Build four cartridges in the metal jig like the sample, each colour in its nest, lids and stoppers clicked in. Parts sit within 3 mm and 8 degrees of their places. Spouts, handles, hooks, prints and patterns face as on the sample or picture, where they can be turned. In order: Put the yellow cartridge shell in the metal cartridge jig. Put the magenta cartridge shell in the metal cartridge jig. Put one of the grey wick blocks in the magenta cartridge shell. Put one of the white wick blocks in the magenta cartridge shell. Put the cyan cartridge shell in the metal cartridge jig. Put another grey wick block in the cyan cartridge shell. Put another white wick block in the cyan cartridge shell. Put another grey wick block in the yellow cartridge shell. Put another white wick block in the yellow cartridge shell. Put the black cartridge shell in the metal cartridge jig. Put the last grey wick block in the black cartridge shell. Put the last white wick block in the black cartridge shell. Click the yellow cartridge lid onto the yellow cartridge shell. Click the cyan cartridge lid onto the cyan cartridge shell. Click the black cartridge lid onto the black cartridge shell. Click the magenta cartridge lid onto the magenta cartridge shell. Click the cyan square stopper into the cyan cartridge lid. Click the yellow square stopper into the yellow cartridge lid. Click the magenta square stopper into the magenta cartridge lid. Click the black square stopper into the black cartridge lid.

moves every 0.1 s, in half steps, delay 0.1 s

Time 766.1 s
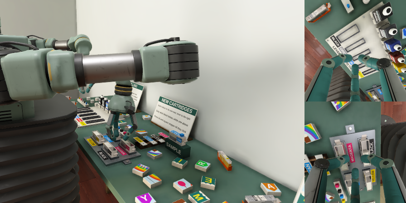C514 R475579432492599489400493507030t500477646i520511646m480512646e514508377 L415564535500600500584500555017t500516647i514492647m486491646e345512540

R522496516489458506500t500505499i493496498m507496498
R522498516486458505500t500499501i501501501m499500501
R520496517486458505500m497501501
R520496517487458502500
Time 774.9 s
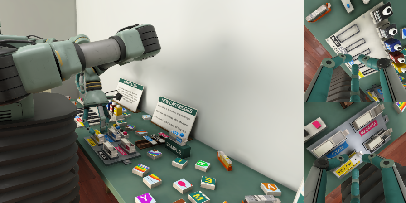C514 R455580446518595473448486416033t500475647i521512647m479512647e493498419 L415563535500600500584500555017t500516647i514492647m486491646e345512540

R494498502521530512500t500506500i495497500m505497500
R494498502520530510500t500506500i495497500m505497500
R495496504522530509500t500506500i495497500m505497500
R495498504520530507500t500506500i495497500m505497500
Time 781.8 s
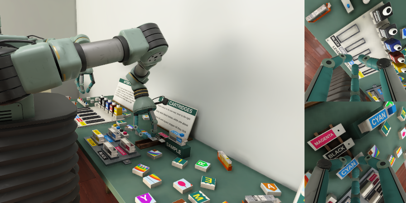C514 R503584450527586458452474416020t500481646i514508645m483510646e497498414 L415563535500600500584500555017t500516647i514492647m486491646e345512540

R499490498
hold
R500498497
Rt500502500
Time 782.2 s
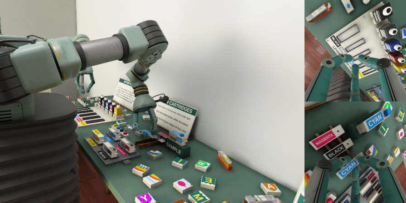C514 R503582450527586458452474416020t500481646i514508645m483510646e497497414 L415563535500600500584500555017t500516647i514492647m486491646e345512540

R495490496
R487476500
R465470506
R432478513i499500500m502497499
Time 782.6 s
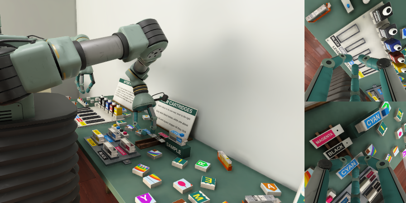C514 R502580450527586458452474416020t500481646i514508645m483510646e496496414 L415563535500600500584500555017t500516647i514492647m486491646e345512540

R402490519
R385496523498500501500
R382498523
R387498522
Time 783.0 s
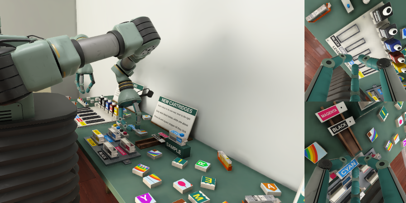C514 R485579454527586457452474416019t500481646i513508645m484510645e491494419 L415563535500600500584500555017t500516647i514492647m486491646e345512540

R405500516
R430506513
R458508507
R480504503500502503500
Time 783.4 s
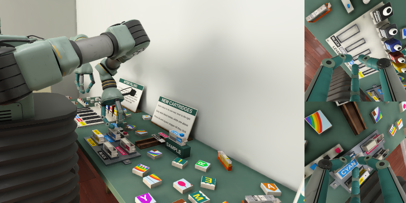C514 R469579458527586457452474416019t500481646i513507645m484510645e484496427 L415563535500600500584500555017t500516647i514492647m486491646e345512540

R493500498
hold
hold
hold
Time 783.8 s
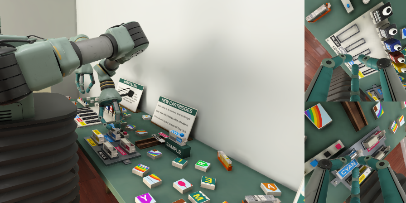C514 R467580458526586457451473417019t500481646i513507645m484510645e483497429 L415563535500600500584500555017t500516647i514492647m486491646e345512540

R500500497500498497500
R500504497501496494500
R500508497501494494500
R499512498
R499514498502498499500
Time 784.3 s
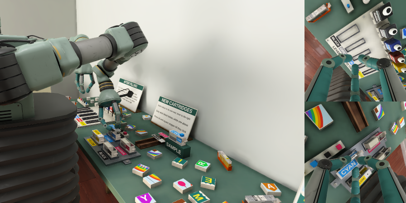C514 R467581458529586457453474416019t500481646i513507645m484510645e482497429 L415563535500600500584500555017t500516647i514492647m486491646e345512540

R499512498
R500506497
hold
Rt500501500m500499500
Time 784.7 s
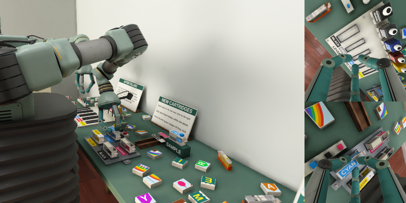C514 R467583458530586458453475415019t500481646i513507645m484510645e482499430 L415563535500600500584500555017t500516647i514492647m486491646e345512540

Rt500499500i501500500m499500500
Rt500498500i502501500m498501500
Rt500496500i504502500m497502500
Rt500495500i504503500m496502500
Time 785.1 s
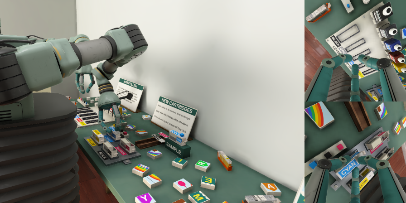C514 R467583458530586458453475415022t500479646i514508645m482511646e482499430 L415563535500600500584500555017t500516647i514492647m486491646e345512540

Rt500495500i507504501m495503501
Ri507504501m497501501
Rt500498500
Ri503502501m499500500
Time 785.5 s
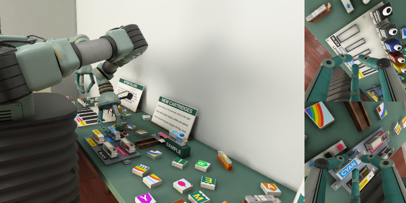C514 R467583458530586458453475415034t500474646i521512646m478513646e482499430 L415563535500600500584500555017t500516647i514492647m486491646e345512540

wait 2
R499496496
R499486496503502500500
R500476497505506504500
R499476498510514507500
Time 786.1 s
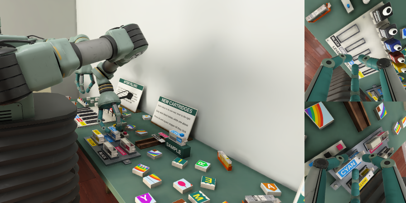C514 R467582458529586459452475416037t500474646i523513647m477513646e483498429 L415564535500600500584500555017t500516647i514492647m486491646e345512540

R500486497517520510500t500504500i496498500m503498500e540512467
R499494496521524512500t500505500i496497500
R500498497524526512500i496497500m504498500
R499498496524526512500t500505500i496497500m504498500
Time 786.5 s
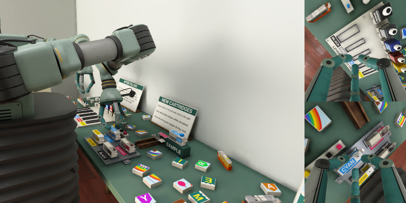C514 R467580458519592465444481420030t500477646i520512647m480512646e489499424 L415563535500600500584500555017t500516647i514492647m486491646e345511540

R499498496523526510500t500505500i496498500m504498500
R499498496524526509500t500505500i495498500m504498500
R499498498524526509500t500505500i495498500m504497500
R498498497526524508500t500505500i495497500m504497500
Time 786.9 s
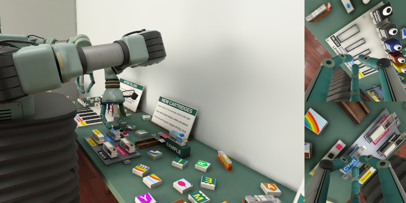C514 R467581458508597477432488427020t500483646i515509647m484510646e497502416 L415564535500600500584500555017t500516647i514492647m486491646e345511540

R499498496525524506500t500505500i495497500m504497500
R499498496524524505500t500505500i495497500m504498500
R498498497524524505500t500505500i495497500m504498500
R498496497520520503500t500505500i495497500m504498500
